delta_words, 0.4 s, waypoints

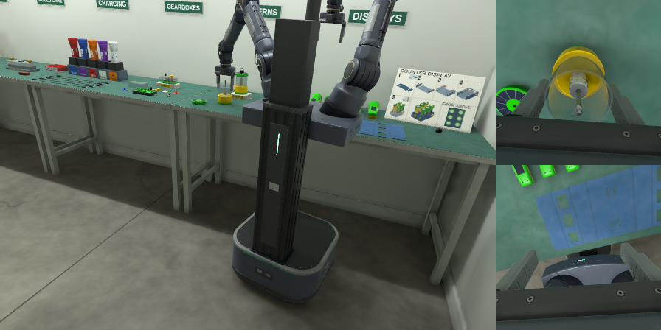R 408 83 1678, 0 100 0, 85 0 -52, 110. L -114 388 1877, 0 100 0, 93 0 -38, 76. Base. Camera 1266, 2 43 90, 100 -5 0

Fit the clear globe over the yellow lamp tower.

R right 0 tipaway 0 L down 3 away 1 tipaway 0 close 4 B500500500
